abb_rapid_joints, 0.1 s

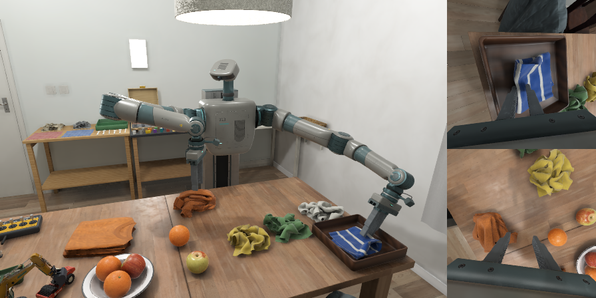R joints 122 54 -119 136 101 -76 16, 429 -260 188, 0 0 -100, 87 -50 0, 60. L joints 76 36 -80 39 109 -82 -2, 764 364 32, 0 -47 -88, 0 -88 47, 24. Torso joints 630. Base. Camera 1499 -474 712, -91 28 -32, 29 96 0
T_ROB_R: MoveAbsJ [121.5,54.1,-118.8,135.8,100.8,-75.7,15.6], vmax, fine, tool0;
T_ROB_R: g_MoveTo 60.2;
T_ROB_L: MoveAbsJ [76.1,36.0,-79.6,38.7,109.4,-82.2,-1.6], vmax, fine, tool0;
T_ROB_L: g_MoveTo 23.7;
Set_torso [630.4];
Set_base [0.0,0.0,0.0];

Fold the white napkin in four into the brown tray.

T_ROB_L: MoveAbsJ [76.9,36.4,-81.2,41.3,106.8,-81.2,1.1], vmax, fine, tool0;
Set_base [-0.2,0.0,0.0];
